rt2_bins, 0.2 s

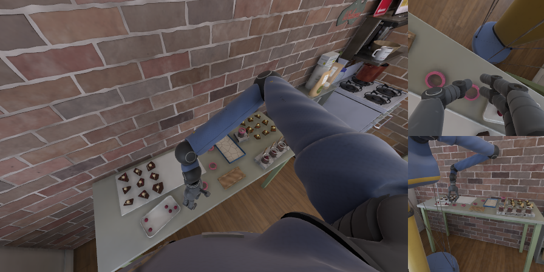R 378 -17 85, -10 2 -99, -72 68 9, 14, tips 0 -19 177, 15 17 178, -15 18 178. Base. Camera 134 -20 882, 64 -13 -76, -19 -98 0

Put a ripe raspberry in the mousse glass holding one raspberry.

0 119 169 125 126 127 128 231 128 128 128 128 128 128 128 128 128 128 128 128
